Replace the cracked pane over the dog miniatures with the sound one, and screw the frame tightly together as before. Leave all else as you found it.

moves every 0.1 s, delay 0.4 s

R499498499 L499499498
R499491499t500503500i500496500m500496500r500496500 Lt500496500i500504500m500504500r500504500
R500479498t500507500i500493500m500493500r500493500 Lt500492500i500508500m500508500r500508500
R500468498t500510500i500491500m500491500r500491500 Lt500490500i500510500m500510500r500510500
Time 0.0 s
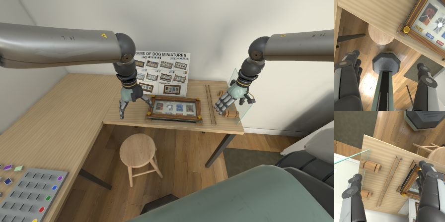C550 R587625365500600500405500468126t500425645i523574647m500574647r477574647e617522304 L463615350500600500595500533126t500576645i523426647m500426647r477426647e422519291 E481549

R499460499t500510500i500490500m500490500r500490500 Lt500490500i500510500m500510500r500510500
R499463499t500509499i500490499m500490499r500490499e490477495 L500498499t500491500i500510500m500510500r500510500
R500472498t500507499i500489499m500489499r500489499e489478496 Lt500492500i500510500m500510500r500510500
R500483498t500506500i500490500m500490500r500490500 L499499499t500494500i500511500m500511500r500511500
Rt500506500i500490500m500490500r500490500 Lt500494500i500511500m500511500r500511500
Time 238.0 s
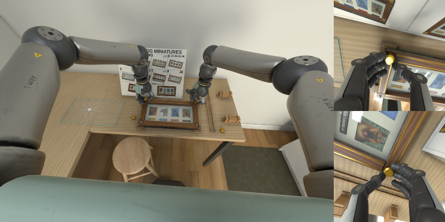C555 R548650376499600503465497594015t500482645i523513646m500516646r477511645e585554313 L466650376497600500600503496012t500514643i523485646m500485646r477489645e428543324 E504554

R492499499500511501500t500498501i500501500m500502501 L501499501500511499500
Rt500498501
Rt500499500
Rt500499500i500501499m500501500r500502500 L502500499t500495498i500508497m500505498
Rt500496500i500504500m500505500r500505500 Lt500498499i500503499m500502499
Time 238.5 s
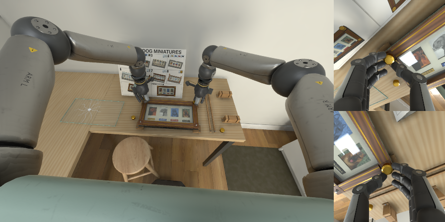C555 R548650374503600503544496590011t500485645i523515647m500514646r477512646e585556313 L463650377497600502567503426012t500513643i523484647m500484646r477489645e427538323 E504554

Rt500492500i500508500m500508500r500508500 L502499499500499499500t500501500i500499500m500499500
R498500500500498500500t500490499i500508500m500508500r500508500 L502499499500498499500r500499500
R499500499500497500500t500491499 L502500499500497500500t500501500r500498500
R500499499500492500500t500493499i500503500m500503500 L502499500500492500500t500501500i500499500m500499500
R501498499501484500500t500495500 L503498500501484500500t500502500i500498500m500498500r500497500
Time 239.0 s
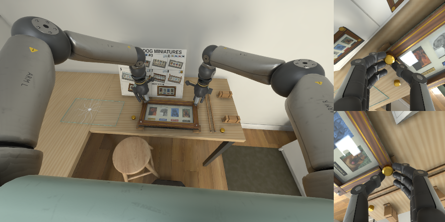C555 R548649374502600503544497590019t500480645i523517646m500517647r477517646e585557313 L463650377497600502566503425013t500514643i523483647m500484646r477489645e428538323 E504554

R500497501501469501500t500500501 L504497500501469500500t500507500i500494500m500494500r500493501
R500497501500455501500t500503501e495489503 L505497502500454500500t500510501m500493500r500491502
R500498502500448500500 L504498503500447500500t500510501m500494500r500492502
R499499502501446500500t500503500 L502499503500446500500t500505501i500498500m500498500r500494501
R498500501501445501500 L500500502500445500500
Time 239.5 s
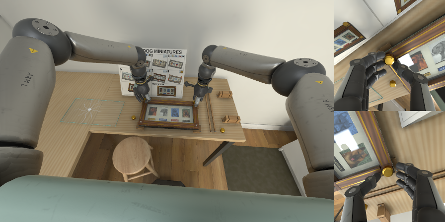C555 R548649374501600503525496597036t500470644i523524646m500524647r477524646e585556313 L464650377497600502579503439019t500517644i523481647m500481647r477487645e428539323 E504554

R498499501501445501500e488487502 L499500502500445500500m500501500
R498499501501446500500 L497499502500446500500
R497499500501446500500 L495499501500446500500
R497499499500446500500 L495499499500446500500e499509500
R497499499500446500500e486500503 L497499497500446500500e499504500
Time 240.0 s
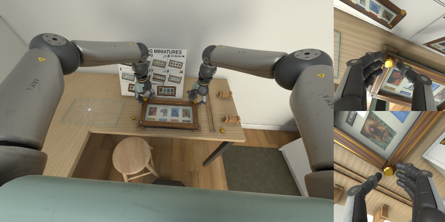C555 R547649376497600502432497574032t500474645i523524646m500524647r477524646e584550314 L466649379497600499594503535033t500526645i523476647m500475647r477477647e429546324 E504554

R497499499501446501500e490504503 L499499495500447500500e497500500
R497500498501446501500e490505502 L500499495500446500500e496505498
R497499497501445500500e490505502 L500498495500445500500e496503499
R497499496501446500500e491503502 L500499495500446500500e496501499
R498499495501446501500e491503501 L501499496500445500500e496501500
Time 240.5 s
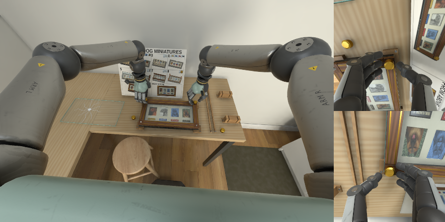C555 R546649377497600499402497480032t500474645i523524646m500524647r477524646e578544315 L464649379500600497518503598033t500526645i523476647m500476647r477476647e427551324 E504554

R498499495500445501500e492503502 L503500495500445500500e498502500
R499500495501445500500e493502501 L504499496500446500500e499503500
R500499495501446500500e495500501 L504498497500445500500e500502500
R501499495501446501500e498500501 L503499498500445500500e500504501
R502499495501445501500e498501500 L504499499500446500500e503504501
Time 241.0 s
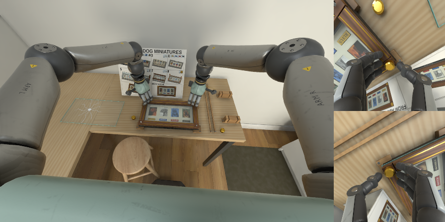C555 R544649375499600497468496405032t500474645i523524646m500524647r477524646e575545316 L464650377502600498425503566033t500526645i523476647m500476647r477476647e422552323 E504554

R503499496501446500500e500502500 L504499499500446500500e505503502
R503499496501446500500e500500500 L504499500500445499500e504500501
R503499496500446501500e501499500 L503499501500446499500e505501501
R503499497500445501500e502500500 L502499501500446500500e508502503
R503499498501446501500e502499499 L502500501500446500500e511499503
